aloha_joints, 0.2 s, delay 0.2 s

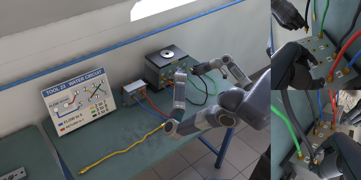R joints 21 27 -17 85 47 -67 -117, 625 -176 117, 81 -7 -58, 0 99 -12, 3, tips 16 34 124, 16 61 126, 7 45 63, -10 43 56, -22 42 51. L joints 28 47 -66 87 40 -47 -69, 625 27 154, 81 7 -58, -1 99 12, 19, tips 15 -23 124, 15 -71 125, 6 -43 74, -10 -41 66, -21 -39 60. Torso joints 656. Base. Camera -316 967 1220, 61 -43 -67, -57 -82 0
[0.489, 0.822, -1.144, 1.517, 0.701, -0.829, -1.198, 0.20, 0.015, -0.023, 0.124, 0.015, -0.071, 0.125, 0.006, -0.043, 0.074, -0.010, -0.041, 0.066, -0.021, -0.039, 0.060, 0.372, 0.469, -0.293, 1.479, 0.821, -1.165, -2.041, 0.04, 0.016, 0.034, 0.124, 0.016, 0.061, 0.126, 0.007, 0.045, 0.063, -0.010, 0.043, 0.056, -0.022, 0.042, 0.051, 0.656, 0.000, 0.000, 0.000]

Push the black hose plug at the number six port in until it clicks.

[0.552, 0.801, -1.158, 1.531, 0.741, -0.822, -1.260, 0.20, 0.015, -0.023, 0.124, 0.015, -0.070, 0.125, 0.006, -0.044, 0.074, -0.010, -0.041, 0.065, -0.021, -0.039, 0.060, 0.332, 0.461, -0.310, 1.494, 0.786, -1.133, -1.990, 0.00, 0.017, 0.051, 0.118, 0.018, 0.044, 0.120, 0.007, 0.045, 0.063, -0.010, 0.043, 0.056, -0.022, 0.042, 0.051, 0.656, 0.000, 0.000, 0.000]
